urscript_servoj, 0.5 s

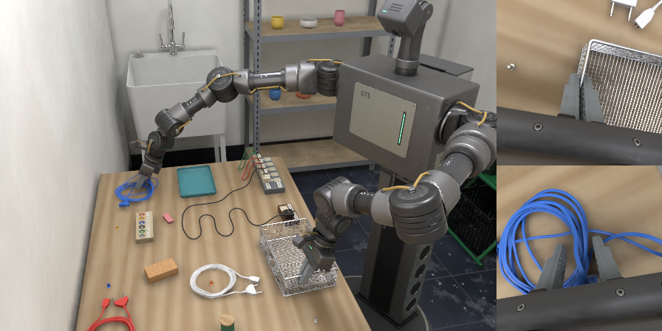R joints 81 52 -122 50 -35 -1 -43, 621 -680 18, 38 -29 -88, -62 -79 0, 35. L joints 87 17 -111 113 -64 -31 -19, 492 91 58, 33 -13 -93, -36 -93 0, 4. Torso joints 735. Base. Camera 1157 736 965, -51 -69 -51, -80 60 0
servoj([1.4152, 0.9143, -2.1249, 0.8778, -0.6050, -0.0237, -0.7533]) # right
rq_move(175) # right
servoj([1.5202, 0.3036, -1.9437, 1.9728, -1.1083, -0.5395, -0.3362]) # left
rq_move(247) # left
set_torso([0.735])
set_base([0.000, 0.000, 0.0000])

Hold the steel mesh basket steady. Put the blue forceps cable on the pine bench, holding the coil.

servoj([1.5481, 1.0144, -2.1130, 1.0924, -0.7140, -0.1292, -0.7433]) # right
servoj([1.5276, 0.3051, -1.9410, 1.9834, -1.1160, -0.5351, -0.3254]) # left
rq_move(169) # left
set_base([0.000, 0.000, 0.0001])
